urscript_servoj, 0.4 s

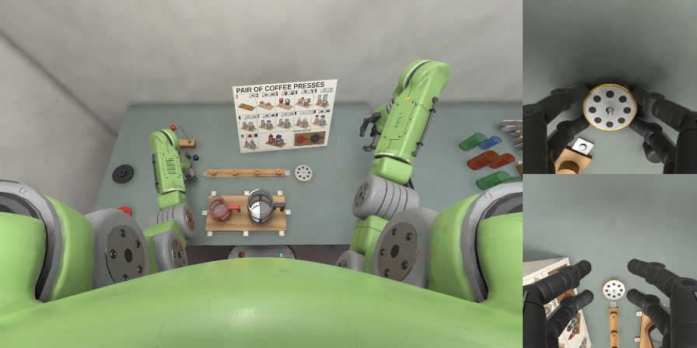R joints 24 -11 86 35 125 142 -79, 483 -374 261, 0 0 -100, -100 0 0, 37, tips 18 -27 146, 18 27 146, -18 27 146, -18 -27 146. L joints 19 3 20 65 146 107 -23, 472 332 15, 0 0 -100, 87 50 0, 44, tips 18 30 146, 18 -30 146, -18 -30 146, -18 30 146. Torso joints 832. Base. Head 0 66. Camera 93 0 856, 40 0 -91, 0 -100 0
servoj([0.4169, -0.1979, 1.4982, 0.6184, 2.1827, 2.4750, -1.3790]) # right
rq_move(180) # right
set_thumb([0.018, -0.027, 0.146]) # right
set_index([0.018, 0.027, 0.146]) # right
set_middle([-0.018, 0.027, 0.146]) # right
set_ring([-0.018, -0.027, 0.146]) # right
servoj([0.3314, 0.0537, 0.3548, 1.1375, 2.5416, 1.8744, -0.4064]) # left
rq_move(166) # left
set_thumb([0.018, 0.030, 0.146]) # left
set_index([0.018, -0.030, 0.146]) # left
set_middle([-0.018, -0.030, 0.146]) # left
set_ring([-0.018, 0.030, 0.146]) # left
set_torso([0.832])
set_base([0.000, 0.000, 0.0000])
set_head([0.0003, 1.1519])

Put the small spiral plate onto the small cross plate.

set_middle([-0.018, 0.027, 0.147]) # right
servoj([0.3313, 0.0541, 0.3541, 1.1379, 2.5435, 1.8714, -0.4050]) # left
rq_move(155) # left
set_thumb([0.018, 0.033, 0.146]) # left
set_index([0.018, -0.033, 0.147]) # left
set_middle([-0.018, -0.033, 0.146]) # left
set_ring([-0.018, 0.033, 0.146]) # left
set_base([0.000, 0.000, 0.0003])
set_head([0.0007, 1.1504])
